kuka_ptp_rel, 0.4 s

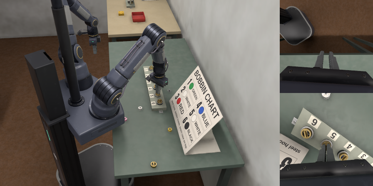R joints -14 54 -4 99 -30 34 27, 467 -101 58, 0 0 -100, -17 99 0, 3. L joints 43 12 10 121 -30 39 -46, 310 399 162, 0 0 -100, 58 82 0, 15. Torso joints 581. Base. Camera -406 -1085 1155, 45 61 -65, 80 -59 0

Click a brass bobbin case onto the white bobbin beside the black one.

R: PTP_REL {A1 0.12, A2 0.23, A3 -0.04, A4 -0.14, A5 0.00, A6 -0.10, A7 -0.11}
R: GRIP(0.0)
L: PTP_REL {A1 -0.09, A2 0.05, A3 0.03, A4 -0.13, A5 0.00, A6 0.15, A7 0.08}
